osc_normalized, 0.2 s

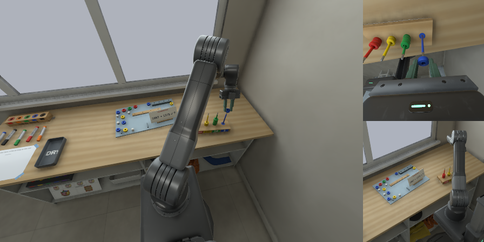R 451 -424 169, -42 5 -91, -11 -99 0, 28. Base. Head -11 49. Camera -91 -18 764, 64 -13 -75, -20 -98 0

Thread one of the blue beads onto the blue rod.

[-0.001, -0.004, -0.046, 0.000, 0.000, 0.000, 0.98, 0.000, 0.000, 0.000, 0.000, 0.000]
